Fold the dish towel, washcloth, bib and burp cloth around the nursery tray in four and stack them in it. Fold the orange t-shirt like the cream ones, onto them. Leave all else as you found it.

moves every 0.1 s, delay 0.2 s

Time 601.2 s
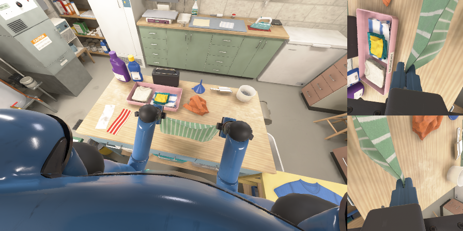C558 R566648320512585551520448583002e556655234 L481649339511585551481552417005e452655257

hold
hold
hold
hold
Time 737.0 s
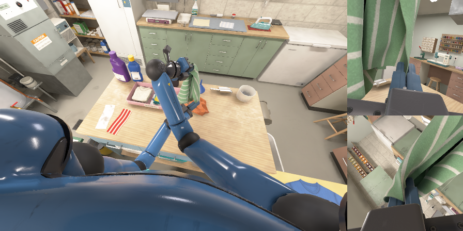C558 R525593370570541558445583509006e517623287 L540647363579471554556500417006e455654262

hold
hold
hold
hold
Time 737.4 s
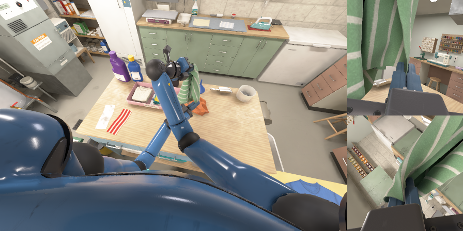C558 R525593370570541558445583509006e517623287 L540647363579471554556500417006e455654262

hold
hold
hold
hold
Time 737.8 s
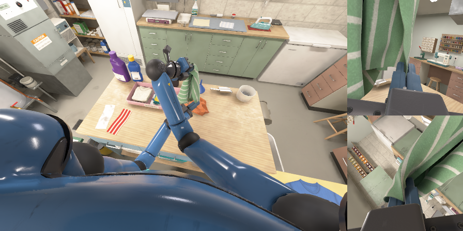C558 R525593370570541558445583509006e517623287 L540647363579471554556500417006e455654262

R507501498500496499500 L498500500501499502500
R513502497500493499500 L496500501502499505500
R517503495500492499500 L497500500502499506500
R519504495499491499500 L497500499502498506500
R520505495499489499500 L496500499502498507500
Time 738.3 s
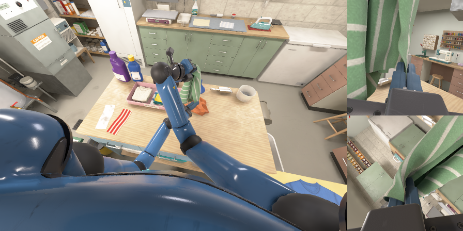C558 R530594369565540564445584504006e521628285 L538647363580474554557505418006e455655261

R520505496499488499500 L495500500502498508500
R520505495499488499500 L494498501502498509500
R521506495500488499500 L493498501503498509500
R521507495500487498500 L494498501503498509500
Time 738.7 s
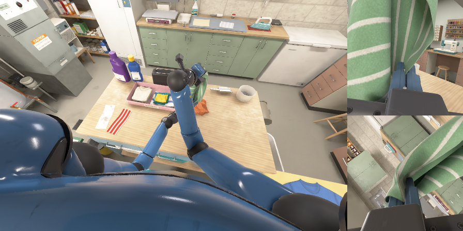C558 R540597367552540576447584491006e530636280 L536647364581483556558516420006e453655259

R521507494499485498500 L494497501503497509500
R520507494499485499500 L494496500503497510500
R519508494499485499500 L494496500503498511500
R517509494499484498500 L494495501503498511500
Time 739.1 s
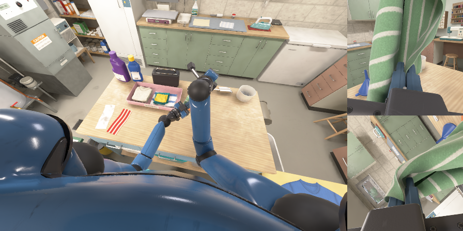C558 R548600365537540584452585481006e541643274 L533646364581492558558527423006e452655257

R515509495499484498500 L493495501503497510500
R512510495499484499500 L493495500503497511500
R510510495499484498500 L493495500503497511500
R508509495500485496500 L493494501504497513500
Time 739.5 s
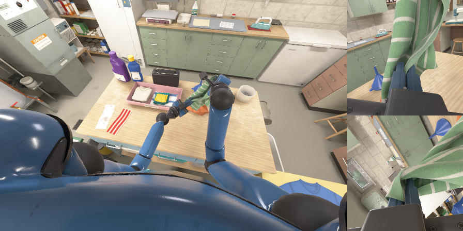C558 R555604363516541590460586468006e551647267 L530644364579502561555540427005e452655256

R506508496500486494500 L494494501505496515500
R505508496499486492500 L494494501505496516500
R505509497499487491500 L494494500505496517500
R505510497499487491500 L493492501505496517500
